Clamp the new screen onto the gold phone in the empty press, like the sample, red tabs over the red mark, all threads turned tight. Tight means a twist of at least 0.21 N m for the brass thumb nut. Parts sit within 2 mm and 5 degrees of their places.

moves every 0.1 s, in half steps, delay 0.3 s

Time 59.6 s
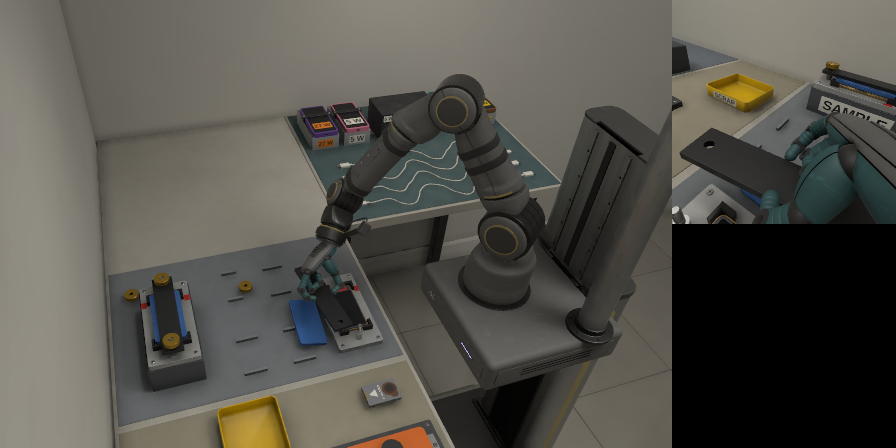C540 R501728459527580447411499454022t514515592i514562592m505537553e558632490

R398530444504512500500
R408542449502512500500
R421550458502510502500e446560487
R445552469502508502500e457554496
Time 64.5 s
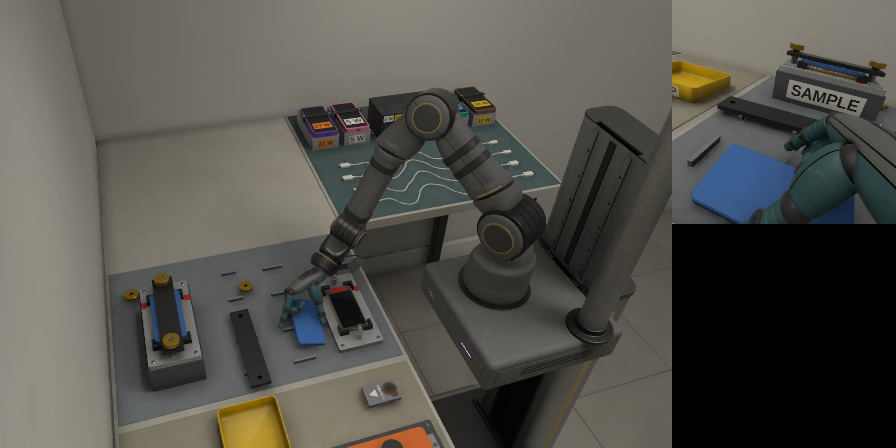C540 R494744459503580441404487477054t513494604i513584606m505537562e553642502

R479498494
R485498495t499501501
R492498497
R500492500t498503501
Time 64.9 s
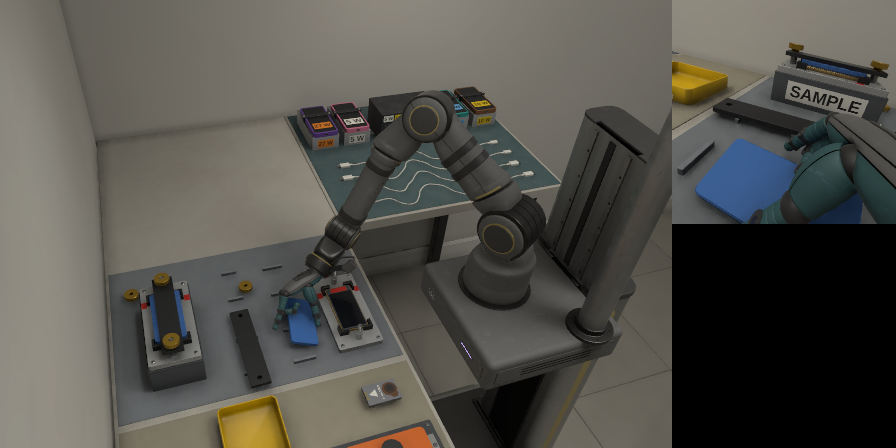C540 R490743458503580441404487477054t513493604i513584606m505537562e552643501

R504484502t499501501
R506478503501502494500t500501500
R506476503503504486500t501501500i500499500
R507482505506508479500t501503499i500497499
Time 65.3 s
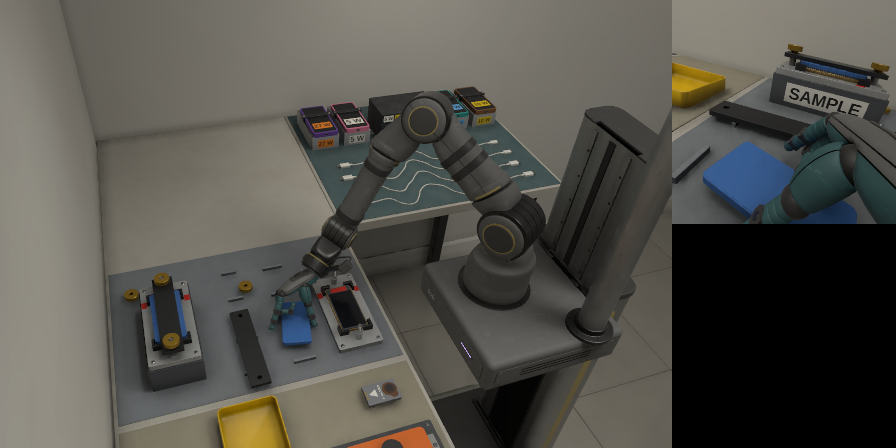C540 R490742457503580441404487477053t512495605i513584606m505537562e552642501

R507486507508508479500t500504497
R505492506505506485500t500504496
R502496502503504492500t500504495i500497494
Rt500506501i500493500
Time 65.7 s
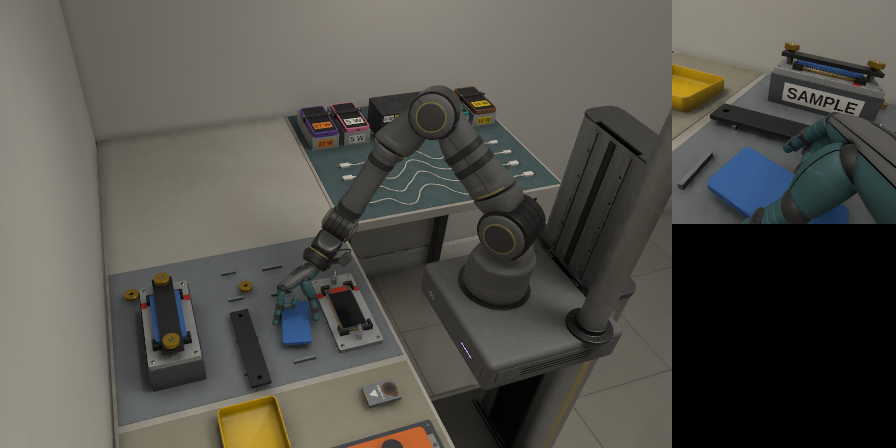C540 R491739458509581443402497480047t513498604i513580606m505537562e554638497

R500500500t500500499i500499497
Rt500504498i500498500
Rt501513497i501489499m500500498
Rt500499498i500501498m500500501
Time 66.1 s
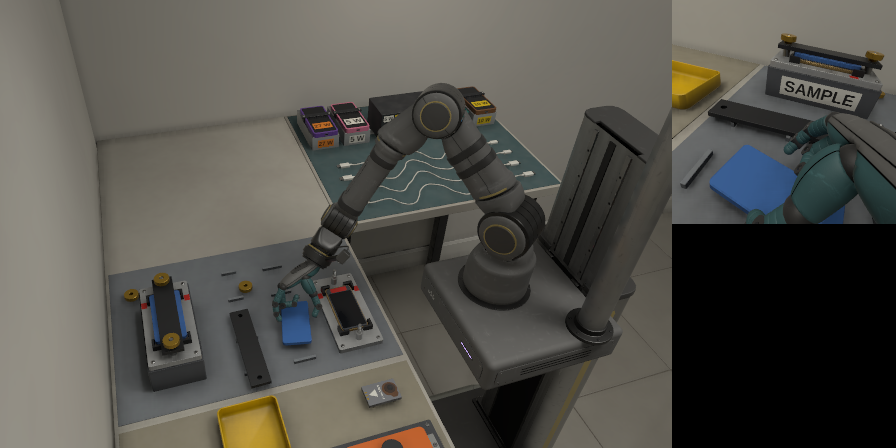C540 R492739458511582443402501482040t513503602i513575603m505537562e555637495

R498506502494504499500t500502501i500497500m500500499
R497520506485510495500t500506500i500492499m500500498
R495532511479514496500t500495499i500504498m500500501
R497538508483512496500t499493498
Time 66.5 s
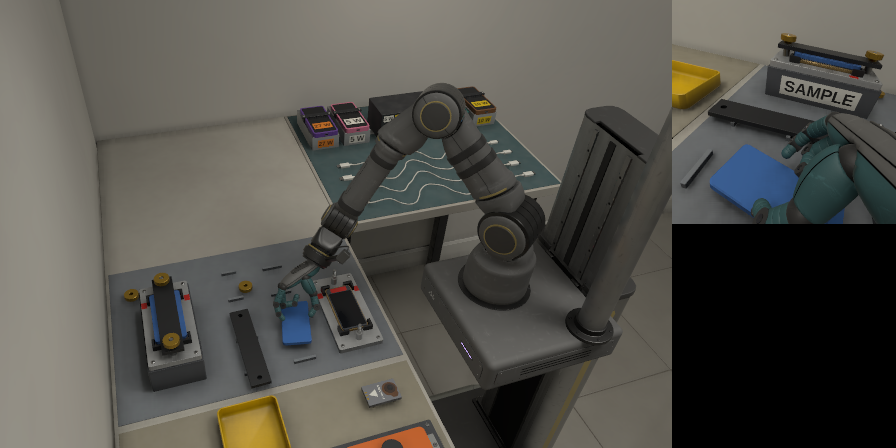C540 R492739459511581443402501482035t513507600i513573601m505537562e555637496

R498530504490506497500m500500502e487532527
R500518500496502498500
Rt500499500
hold
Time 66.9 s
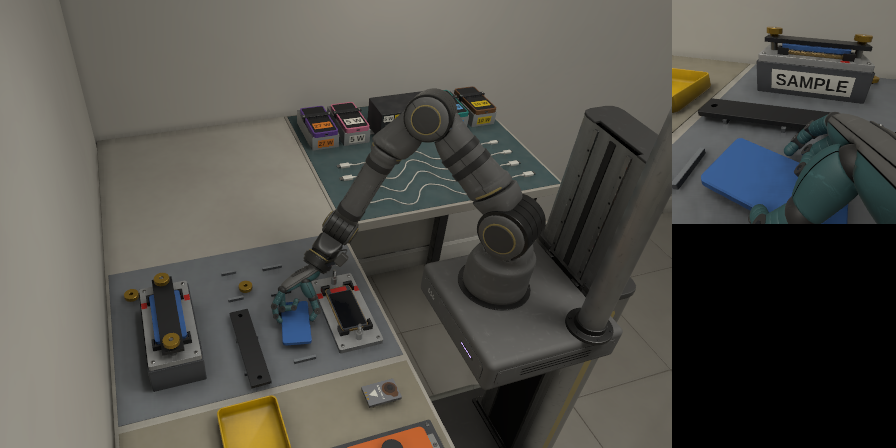C540 R491744460509575435401502489040t512503599i513576600m505537563e552643500

hold
Rt501502497i500497496
Rt501505494i500495494
Ri500495494
Rt500502499i500499500
Rt499504503i500494502m500500499
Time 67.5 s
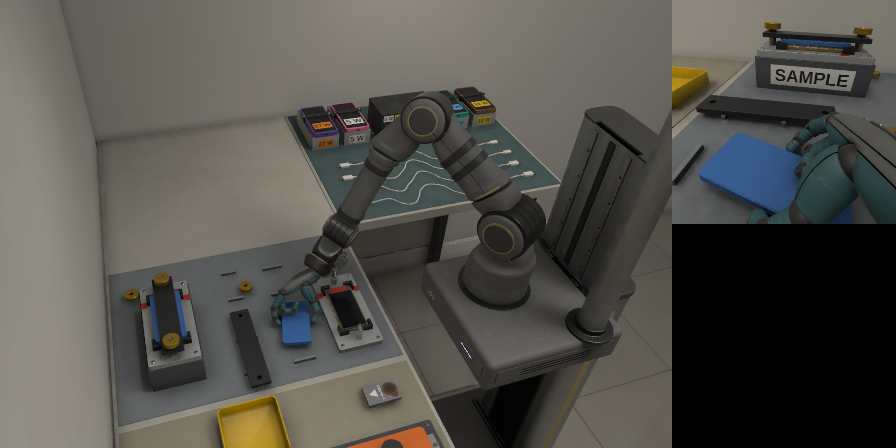C540 R491745460509575434401502489039t513503597i513574597m505537563e551644502

R498502500t500510503i501488501m500500497
Rt501515501i502484499
Rt501516499m500500497
R500504498t501516497i501486497m500500497
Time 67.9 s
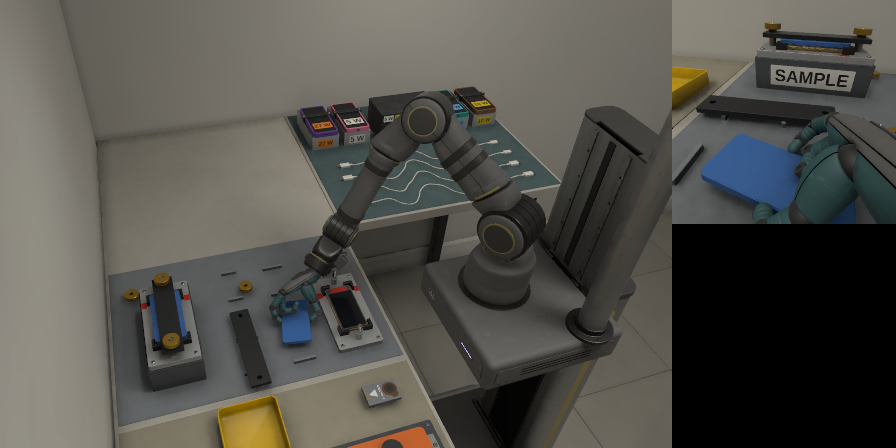C540 R491745460509575434401502489036t513506596i513572596m505537562e551644502

hold
Rm500500497
R500502498
R500496498t500513499i501488497m500500497
R502486498t499508500i500492498
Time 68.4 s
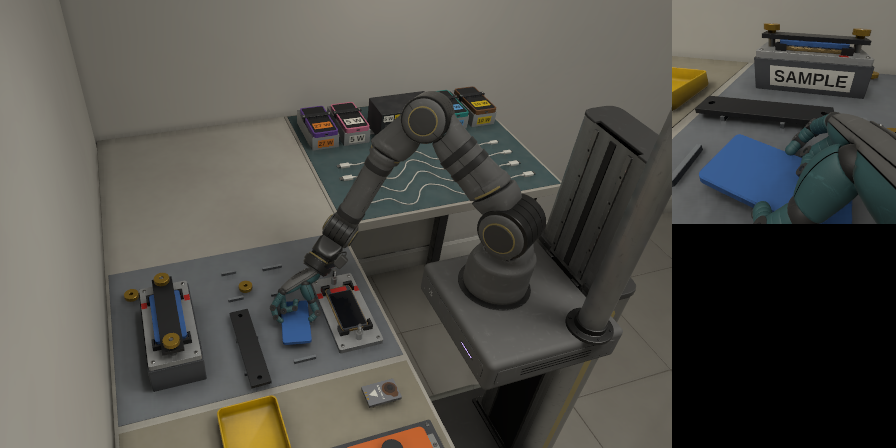C540 R491745460508575434401501489033t514507596i514570596m505537557e551644502

R502474498
R500466498
R500466500t500510499i501491498
R500472500
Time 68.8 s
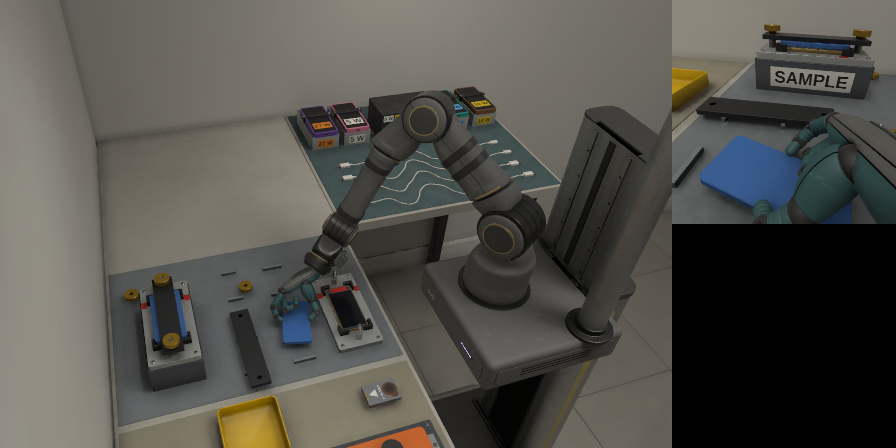C540 R491743460509575434401502489033t513508596i513570596m505537554e552642501

Rt500512498i501489497m500501500
hold
Rt501513498i502488497
Rt501514498i502487497m500500499
